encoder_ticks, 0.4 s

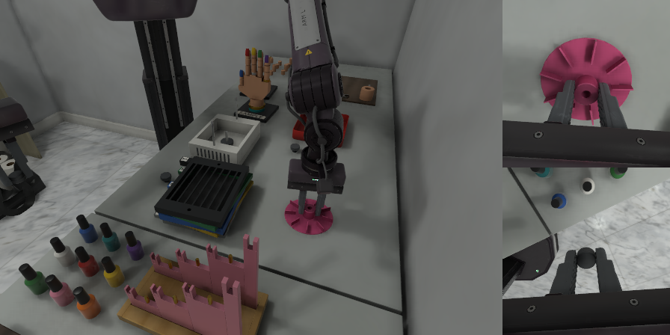R joints 104 41 -122 88 -68 11 102, 532 -256 182, 0 0 -100, 56 -83 0, 21. L joints 79 21 -124 42 -55 19 96, 604 289 25, 0 0 -100, -40 -92 0, 26. Torso joints 821. Base. Camera 1009 47 495, -76 20 -61, 25 97 0
3229,2514,664,3047,1279,2175,3209,21,2942,2292,638,2520,1424,2267,3140,26,821,0,0,2048

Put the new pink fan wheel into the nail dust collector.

3230,2515,664,3048,1279,2174,3209,0,3031,2361,674,2651,1353,2229,3150,0,821,0,0,2048
